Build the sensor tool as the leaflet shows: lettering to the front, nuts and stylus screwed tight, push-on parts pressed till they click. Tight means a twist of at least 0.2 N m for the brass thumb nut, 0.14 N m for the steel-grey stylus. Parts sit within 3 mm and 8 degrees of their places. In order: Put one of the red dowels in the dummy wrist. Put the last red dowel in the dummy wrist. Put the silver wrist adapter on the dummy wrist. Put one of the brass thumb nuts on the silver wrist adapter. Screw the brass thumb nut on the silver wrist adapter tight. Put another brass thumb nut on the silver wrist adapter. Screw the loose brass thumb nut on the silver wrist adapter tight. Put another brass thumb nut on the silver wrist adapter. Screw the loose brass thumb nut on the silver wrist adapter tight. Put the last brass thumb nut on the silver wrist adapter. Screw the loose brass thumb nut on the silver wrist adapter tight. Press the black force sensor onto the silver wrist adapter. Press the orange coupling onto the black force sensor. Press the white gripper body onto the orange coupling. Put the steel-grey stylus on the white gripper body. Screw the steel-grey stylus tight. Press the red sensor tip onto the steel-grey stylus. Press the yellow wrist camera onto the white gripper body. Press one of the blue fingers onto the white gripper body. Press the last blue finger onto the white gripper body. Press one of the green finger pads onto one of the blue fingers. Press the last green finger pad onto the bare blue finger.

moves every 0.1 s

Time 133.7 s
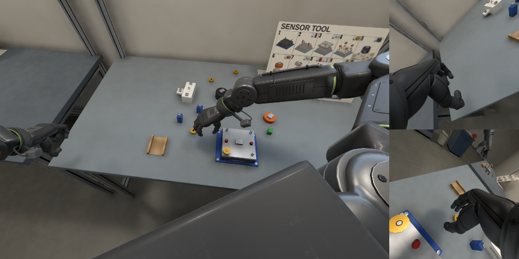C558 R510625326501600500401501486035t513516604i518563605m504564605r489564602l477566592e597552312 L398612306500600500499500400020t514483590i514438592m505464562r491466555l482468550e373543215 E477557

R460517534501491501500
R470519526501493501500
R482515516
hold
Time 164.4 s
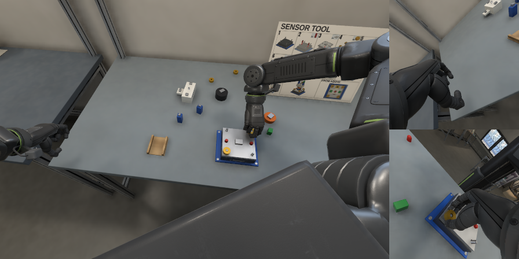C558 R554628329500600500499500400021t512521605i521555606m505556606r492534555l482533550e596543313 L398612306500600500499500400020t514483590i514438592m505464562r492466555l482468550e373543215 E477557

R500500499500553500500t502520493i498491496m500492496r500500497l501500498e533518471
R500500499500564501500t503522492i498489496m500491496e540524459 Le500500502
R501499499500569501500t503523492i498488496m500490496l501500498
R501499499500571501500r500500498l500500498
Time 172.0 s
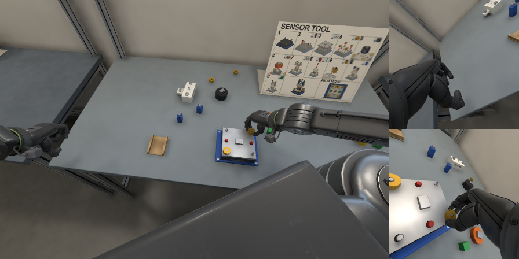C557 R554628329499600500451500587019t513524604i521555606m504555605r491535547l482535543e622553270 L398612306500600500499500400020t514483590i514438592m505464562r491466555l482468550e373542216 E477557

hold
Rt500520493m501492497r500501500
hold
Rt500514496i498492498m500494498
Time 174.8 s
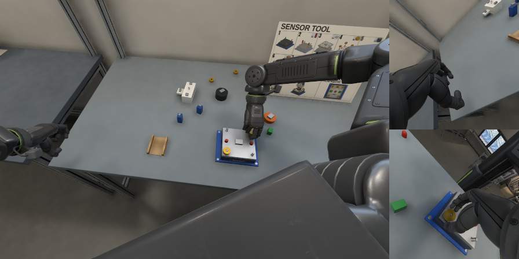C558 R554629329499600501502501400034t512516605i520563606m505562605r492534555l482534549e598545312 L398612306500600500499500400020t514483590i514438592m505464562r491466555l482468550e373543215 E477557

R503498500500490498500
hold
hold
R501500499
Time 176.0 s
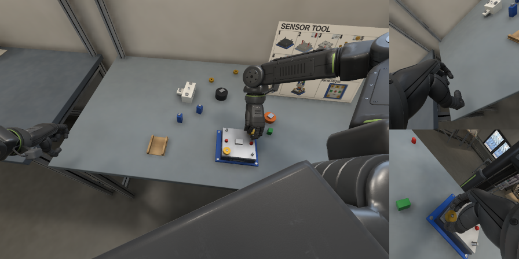C558 R554628329500600500507500400034t512516605i520563606m505562605r492534555l482534549e596543313 L398612306500600500499500400020t514483590i514438592m505464562r492466555l482468550e373543215 E477557

R500500500500510500500t500505500i500493500m500495500e501499499
R500500500500510500500t500505500m500495500
R501499499500507500500t500505500i500493500m500495500
R500499499500504501500t500504500i500493500m500495500
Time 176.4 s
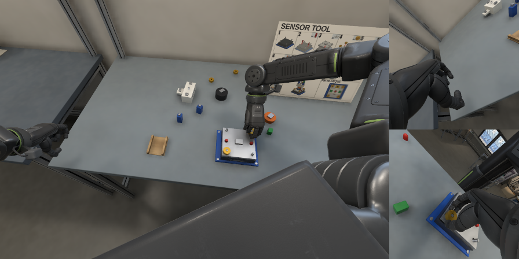C558 R554629329500600500499500400024t512521605i520556606m505558605r492534555l482533550e596543313 L398612306500600500499500400020t514483590i514438592m505464562r491466555l482468550e373543215 E477557

R500499499500505501500t500499500i500493500m500499500
R500500499500518500500t501505499i499496499m500497499
R500500500500534500500t502514496i498494497m500494497r500500498l500500498e522513481
R500500500500551500500t502522493i498491496m500490496e532520468
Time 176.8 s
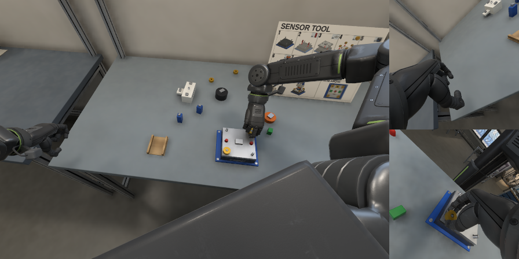C558 R554629329500600500483500401021t512521605i520554606m505556606r492534555l482533550e599544310 L398612306500600500499500400020t514483590i514438592m505464562r492466555l482468550e373543215 E477557

R500500499500561501500t502516496i499492497m500493497r500500497l501500498
R501499499500567501500t501514496l501500498
R501499499500569501500t502515496i498491497r500500498
R501499500500570501500t503517495i498490497m499491497r500500498l500500498e534511445
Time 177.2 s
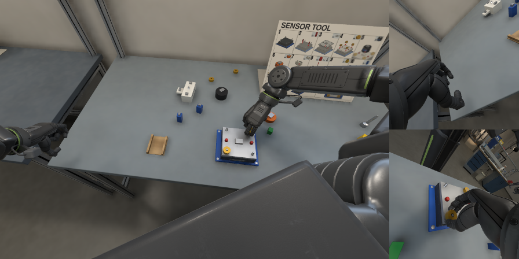C558 R554628329500600500425500434020t512523604i521554606m506556605r492534552l483533547e611550297 L398611306500600500499500400020t514483590i514438592m505464562r492466555l482468550e373543215 E477557

R501499500500571501500t503519494i497489496m499490496r500500498l500500498
R501499500500571500500r500500498e524503447
R501499500501570501500i497488496r500500498l500500498
R501499500501565501500r500500498
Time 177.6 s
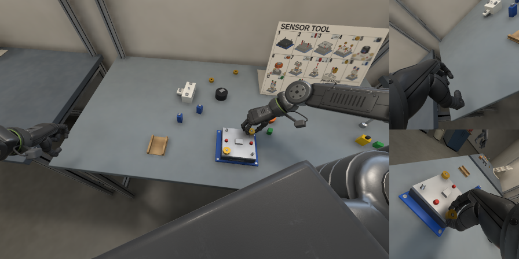C557 R554629329501600499400501496019t512524604i520555606m505556605r492534550l482533546e619553280 L398612306500600500499500400020t514483590i514438592m505464562r491466555l482468550e373543216 E477557

R501499500501560501500
R501499500501556501500e506503473
R501499499501552501500e504506480
R501499500502548501500i498486495r500501499l500501499e502509487
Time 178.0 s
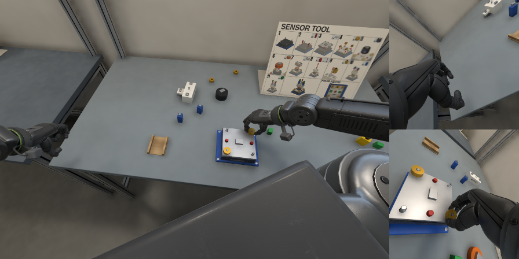C557 R554629329501600498423502563019t513524604i520555606m505556605r492533549l482533544e622552271 L398612306500600500499500400020t514483590i514438592m505464562r492466555l482468550e373543216 E477557

R501499500502542501500e500505497
R501499501502529501500
hold
hold
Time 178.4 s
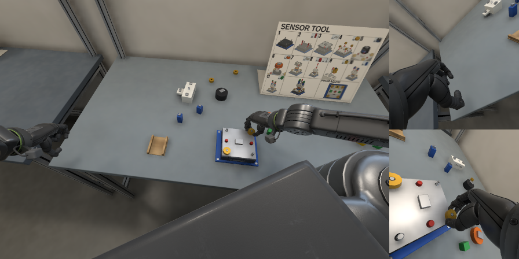C557 R554629329499600499451500587019t513524604i521555606m505556605r492534548l482534543e622554270 L398612306500600500499500400020t514483590i514438592m505464562r492466555l482468550e373543216 E477557

R501499500501502499500r499501499l500501499
hold
hold
hold
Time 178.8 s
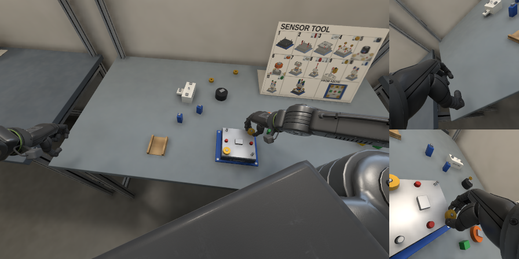C558 R554629329500600500453500588019t513524604i521554605m505556605r491535547l482535543e622554270 L398612306500600500499500400020t514483590i514438592m505464562r491466555l482468550e373543216 E477557

Rt500514496i497490497m500493498r500501500
R501499500500499500500t500505499i499497499m500498499e500496503
Rt500499500i500501500m500501500r500499500e500494504
R501500500500496500500t500499500m500501500r500499500
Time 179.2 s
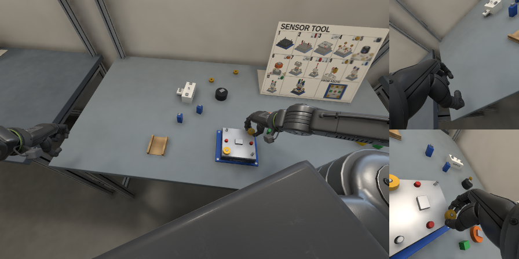C557 R554629329499600500452500588022t514522605i521556606m505557605r491535547l482535543e622553270 L398612306500600500499500400020t514483590i514438592m505464562r491466555l482468550e373544216 E477557

R501500499500486499500t500499500i500502500m500502500
R501500498500474499500t500498500i500502500m500503500
R501500498500465500500t500495500i500507500m500506500r500500501l500500501
R501500499501461500500t499495500i499507500r500499503l500499503
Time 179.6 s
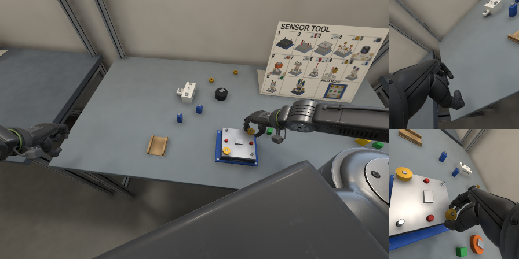C558 R554629329500600499431501572030t514519605i521561606m505561605r491535547l482535543e621550271 L398612306500600500499500400020t514483590i514438592m505464562r491466555l482468550e373543216 E477557

R500499501501460500500i499505499m500504500r500501504l501498505
R500499501501459500500i499501500m500501500r500499505l500499503
R499499501500454501500i499499500m500499500l500500502
R498499500500447501500r500499503l500500501
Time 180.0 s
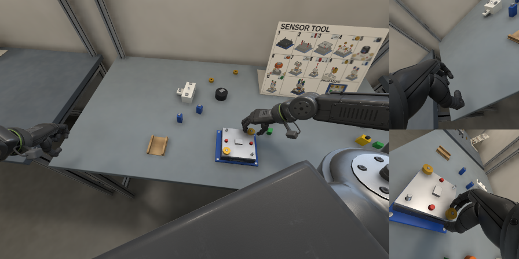C558 R555629329502600500406502534034t513516605i520563606m505563605r492534553l481533547e620547276 L398612306500600500499500400020t514483590i514438592m505464562r491466555l482468550e373544216 E477557

R498498499500440502500
R498497499500435502500i500499500r500500502l501500501
R498497499500432502500l501500501
R499498499500431501500r500500502l500500501
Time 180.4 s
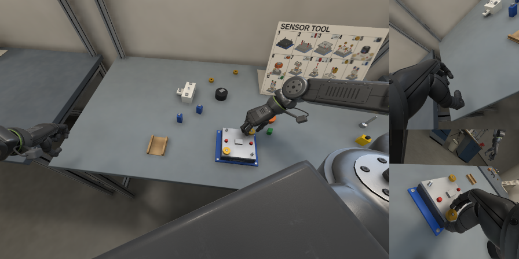C558 R554629329500600501406500467033t513516605i520562606m505562605r492534555l482533548e616551287 L398612306500600500499500400020t514483590i514438592m505464562r492466555l482468550e373543216 E477557

R499498499500431500500l500500501e473510548
R500499499500432499500l500500501
R500499499500436499500e470501543
R500499499500442499500l500500501e467488542 Le501500501
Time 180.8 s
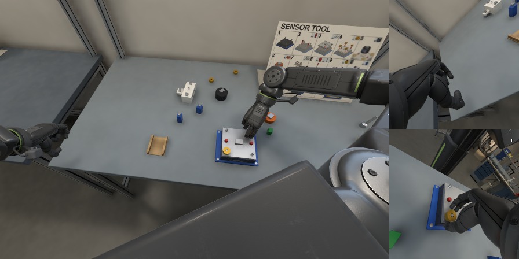C558 R554629329498600501451500413033t513516605i520562606m505562605r492534556l482533549e608553300 L398612306500600500499500400020t514483590i514438592m505464562r492466555l482468550e373543215 E477557

R500499499500448498500e465476541 Le501500501
R502498500500453498500e465469537 Le500500500
R504498501500462498500e469472529
R504498500500475498500e478480519
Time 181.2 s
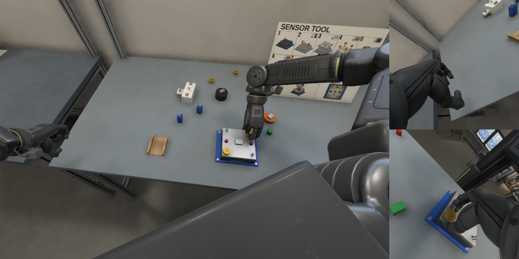C558 R554629329498600500498500400033t513516605i520562606m505562605r492534556l482533550e598546311 L398612305500600500499500400020t514483590i514438592m505464562r492466555l482468550e373544215 E477557

Re489489509
R502499499
hold
hold
hold
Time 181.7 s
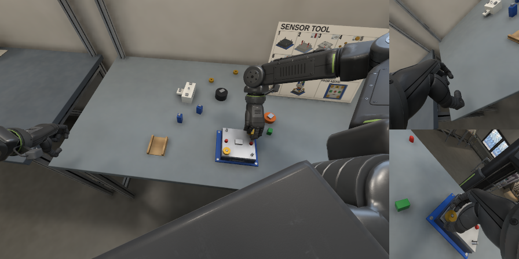C558 R554629329500600500505500400033t513516605i520562606m505562605r492534556l482533550e596543313 L398612306500600500499500400020t514483590i514438592m505464562r492466555l482468550e373544215 E477557

hold
R500499499500503500500t500502500i500497500m500498500
R500500499500506500500t500505500i500494500m500495500
R500500499500506500500t500505500i500494500
R500500499500505500500t500505500i500494500m500495500
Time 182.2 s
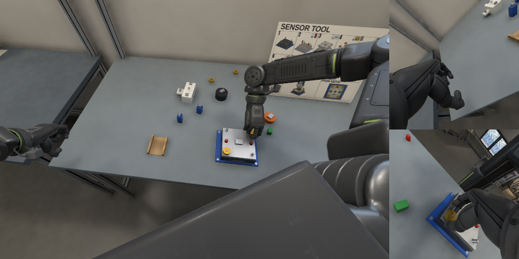C558 R554629329500600500501500400025t513520605i520557606m505558605r492534556l482533550e596544313 L398612306500600500499500400020t514483590i514438592m505464562r491466555l482468550e373544215 E477557

Rt500505500i500494500m500495500
R500499500500505500500t499500500i500494500m500497500
R500500500501518500500t500505499i499497499m500498499r500500499
R500500500501535500500t501513496i499494497m500494497r500500498l501500498e522513481
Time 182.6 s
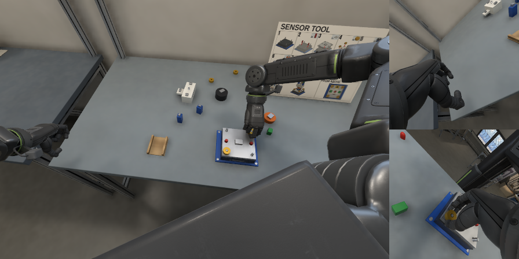C558 R554629329500600500497500400022t513521605i521554606m505556606r492534556l482533550e597544312 L398612306500600500499500400020t514483590i514438592m505464562r492466555l482468550e373544215 E477557

R500500499501551501500t502521493i498490496m500491496r500500497
R500500499500562501500t502514496i499492497m500493497e537520458
R501499499500567501500i498492498r500500498l501500498 Le500497501
R501499499500570501500t502514496i498491498r500500498
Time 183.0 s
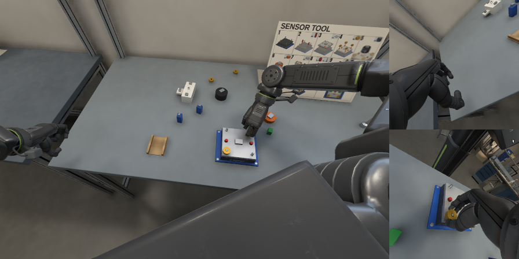C558 R554629329500600501439501421020t512523604i521554605m505556605r492533553l482533548e607549301 L398611306500600500499500400020t514483590i514438592m505464562r492466555l482468550e373544215 E477557

R501499499500571501500t502516495i498490497m500492497r500500498l500500498
R500499500500571501500t503518494i498489496m500491496r500500498l500500498
R501499500500571501500r500500498e525506446
R501499500500570501500t503519494r500500498l500500498
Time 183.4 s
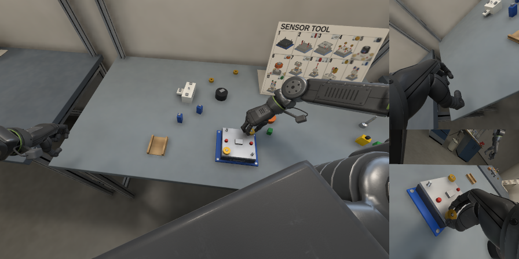C557 R554629330501600500401501486019t513524604i521555605m506556605r492533551l482533545e617553284 L398612306500600500499500400020t514483590i514438592m505464562r491466555l482468550e373543216 E477557

R501499499501565501500m499491497r500500498
R501499499501560501500
R500499499501555501500e507501473
R500499499501552502500t501517494i497487496r500501499l500501499
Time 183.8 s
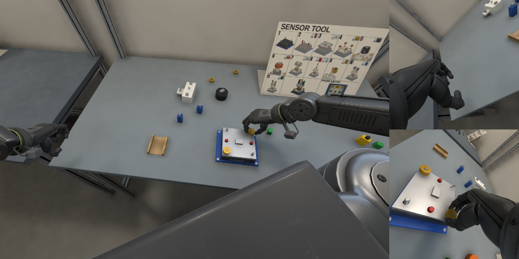C557 R554629330502600499414502552019t514525604i521556605m505556605r492533549l482533544e622551273 L398612306500600500499500400020t514483590i514438592m505464562r492466555l482468550e373543216 E477557

R500499500502548502500e502506489
R500499500502542501500e500502499
R500498501502530501500
hold
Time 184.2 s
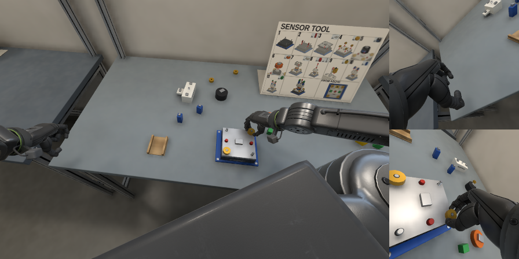C557 R554629329500600499444501583019t514524604i520556605m505556605r492534548l482534543e622553270 L398612306500600500499500400020t514483590i514438592m505464562r491466555l482468550e373543216 E477557

Rr500501499l500501500
R501499500
hold
hold
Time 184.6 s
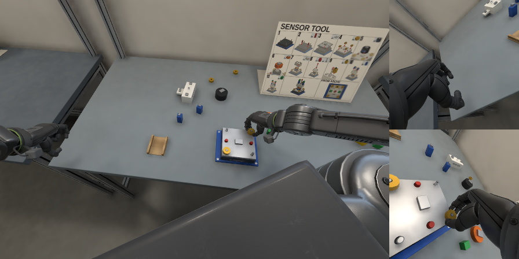C557 R554629329499600500453500588019t514523604i520555605m505555605r492535547l482535543e622553271 L398612306500600500499500400020t514483590i514438592m505464562r492466555l482468550e373543216 E477557

Rt500514496i499491498m500494498r500501500
R501499500501499499500t500505499i500497499m500498499e499497504
Rt500499500i500501500m500501500r500499500e499495505
R501499499500496499500t500499500i499501500m500501500r500499500
R501500499500486499500t500498500i499502500m500502500
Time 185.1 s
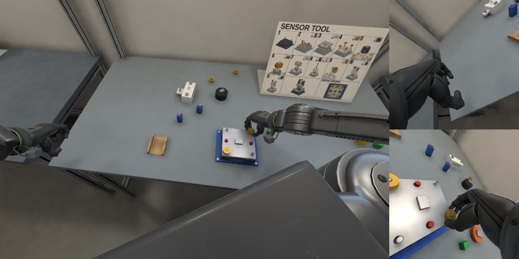C557 R554629330500600500452499588022t514522604i520556605m505556605r492535547l482535543e622552271 L398612306500600500499500400020t514483590i514438592m505464562r492466555l482468550e373543216 E477557

R500500498499474500500t500498500i500502500m500503500
R500500498500465500500t499495500i500505500m500505500r500500501l500499501
R500500499500461500500i500505500m500505500
R500499501501460500500t499497500m501504500r500500504l501498503
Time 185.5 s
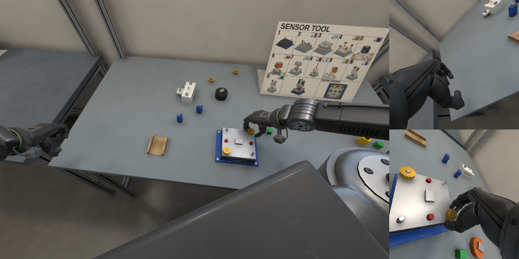C558 R554629329500600499431501572029t514519604i520560606m504560605r492535548l482535543e621548273 L398612306500600500499500400020t514483590i514438592m505464562r492466555l482468550e373543216 E477557

R500499501501459500500i500501500m501501500r500499504l501499505
R500499501501454501500
R499498500500447501500l500500503
R498498499500440502500r500500502
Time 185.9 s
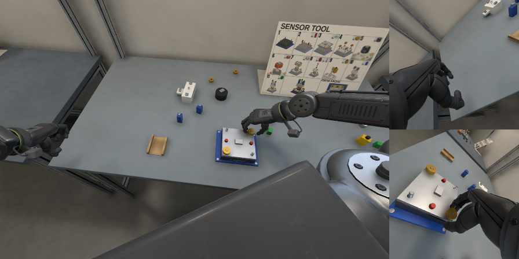C558 R555629329502600500404502527033t513517604i520562606m505562605r492534552l482533548e620547279 L398612306500600500499500400020t514483590i514438592m505464562r492466555l482468550e373543216 E477557

R498497499500435502500l500500501
R498498499500432502500l500500501
R499498499500431501500r500500502
R499498499499430500500e473511548
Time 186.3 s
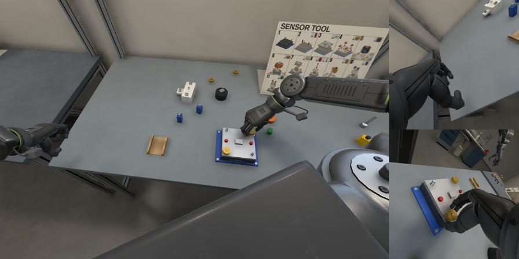C558 R554629329500600501409500458033t513516604i520562606m505562605r492534554l482533549e614551290 L398612306500600500499500400020t514483590i514438592m505464562r492466555l482468550e373543216 E477557

R500498499499431499500
R500499499500437499500e470501543
R500499499500445499500e470490540
R500499500500452499500e468477538 Le501499501
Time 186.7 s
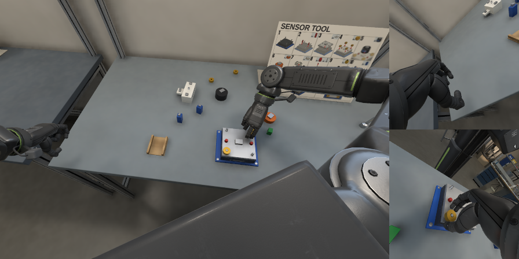C558 R553629329498600500457500410033t513516604i520562606m505562605r492534555l482533550e606553303 L398612306500600500499500400020t514483590i514438592m505464562r492466555l482468550e373543215 E477557

R502499500500456498500e466470535
R503498500501462498500e468469530
R504498500501473498500
hold
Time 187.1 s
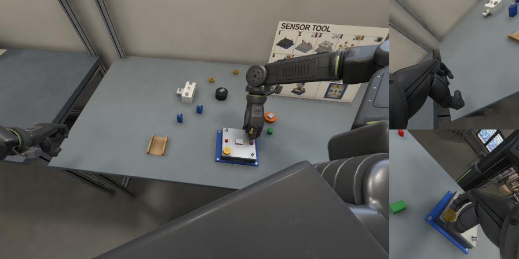C558 R553629329498600500499500400033t513516604i520562606m505562605r492534555l482533550e597544312 L398611306500600500499500400020t514483590i514438592m505464562r491466555l482468550e373543215 E477557

hold
R501499499500498499500
hold
hold
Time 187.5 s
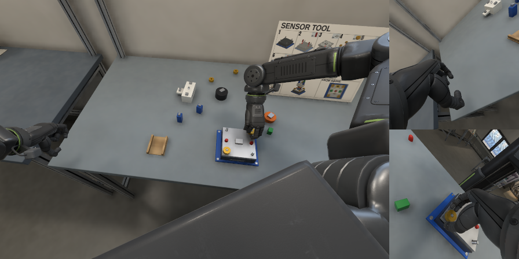C558 R554628329499600500504500400033t513516604i520562606m505562605r492534555l482533550e596543313 L398611306500600500499500400020t514483590i514438592m505464562r492466555l482468550e373543215 E477557

Rt500503500i500495500m500497500
Rt500505500i500494500m500495500
Ri500494500
R501500499500501500500t499504500i500493500m500495500
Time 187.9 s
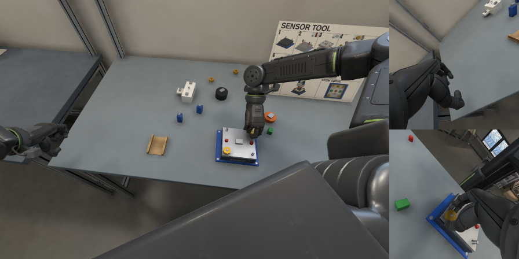C558 R554628329500600500504500400025t513520604i520557606m505558605r492534555l482533550e596543313 L398611306500600500499500400020t514483590i514438592m505464562r492466555l482468550e373543215 E477557

Rt499504500i500494500m500495500
R500500499500504500500t499500500i500497500m500499500
R500500499500518500500t501508498i499496498m500497498
R500500500500534500500t502516495i499492497m499494497r500500498l500500498
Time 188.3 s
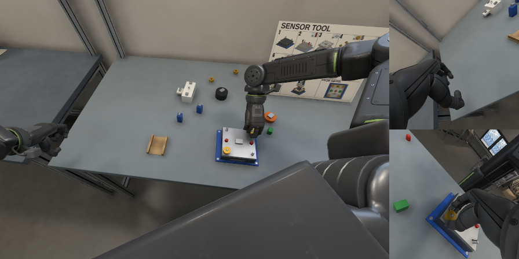C558 R554628329500600500499500400022t512521605i520554606m506556605r492534555l482533550e596543313 L398611306500600500499500400020t514483590i514438592m505464562r492466555l482468550e373543215 E477557

R500500500500551500500t503522493i498490496m499491496e531517471 Le500500502
R500499499500561501500r500500497l501500498
R501499498500567501500i498488496m500490497l501501498
R501499499500569501500m500491497r499500498
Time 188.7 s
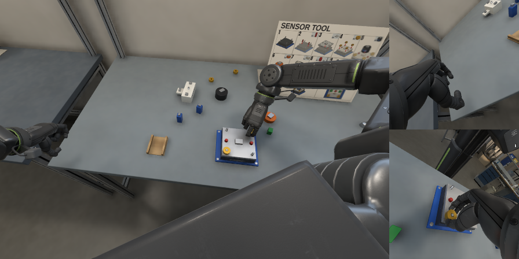C558 R554629329500600500451500413019t513523604i520554605m505555604r492534553l482533548e606548302 L398611306500600500499500400020t514483590i514438592m505464562r492466555l482468550e373543215 E477557

R500499499500570501500r499500498l500500498
R501499499500571501500e531509444
R501499499500571501500r500500498l500500498
R501499499501569501500
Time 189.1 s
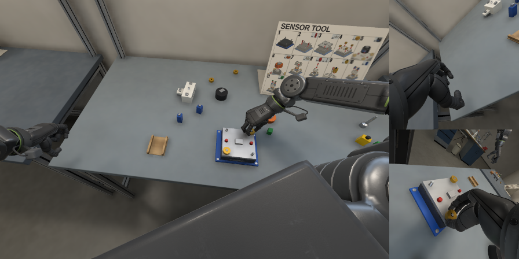C558 R554629329501600500402501480019t512523604i521554605m505555605r491533550l482534545e617552285 L398612306500600500499500400020t514483590i514438592m505464562r491466555l482468550e373543216 E477557

R500499499501561501500r500501498l500500498
R500499500501550502500
R500499500501533502500
hold
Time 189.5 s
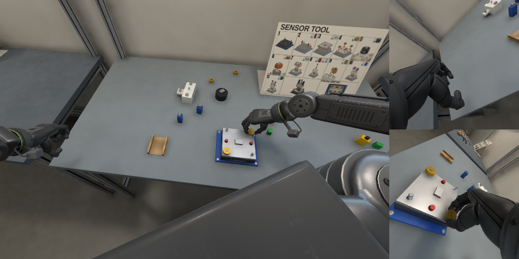C557 R554630330500600500407500538019t512524604i521554605m505556605r492534549l482534544e621552274 L398612306500600500499500400020t514483590i514438592m505464562r491466555l482468550e373543216 E477557

R500499500i497488496r500501499l500501499
hold
hold
hold
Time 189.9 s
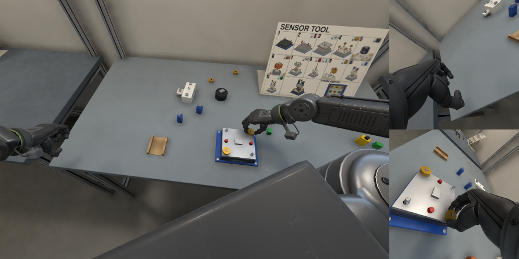C557 R554629329499600500410499543019t511524604i521554605m505556605r492535548l482535543e621552273 L398612306500600500499500400020t514483590i514438592m505464562r491466555l482468550e373543216 E477557

Rt505518494i498490497m500493497r500501499
Rt505514496i498494499r500501500
Rt503499502i499508503m500503501r500496509l501498504
Rt501481502i498524501m499517502r499501535l503495521
Rt500472500i499528499m499530501r496531554l500509542
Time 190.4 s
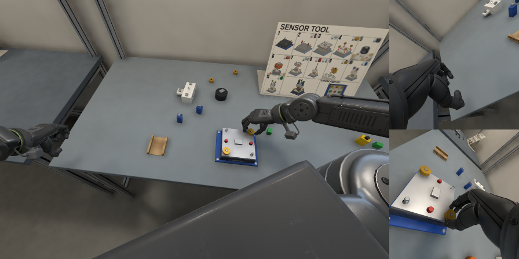C558 R554629330499600500410499543039t513515606i520568608m505564607r491530568l484529554e621552273 L398612306500600500499500400020t514483590i514438592m505464562r491466555l482468550e373543216 E477557

Rt500470498i498522498m498526501r497555546l495541544
Rt500480497i498513498m499516499r499555522l492556525
Ri498507498m499509498l495544504
Ri499505499r501512498l498522494
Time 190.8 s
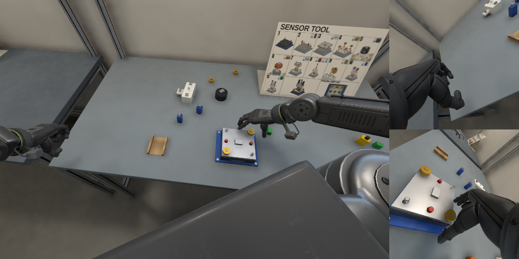C558 R554629330499600500410499543081t513490604i517586605m503588606r490588603l477582589e621552273 L398612306500600500499500400020t514483590i514438592m505464562r491466555l482468550e373543216 E477557

Rt500502501i500499500m500500499r500500499l500492502
R500499498t500509501i500493500m500492500r500492500l500493503
R500500497499497499500t500511501i500486501m500488500r500489500
R500500497499483499500t500511500i500488500m500488500r500489500l500494501
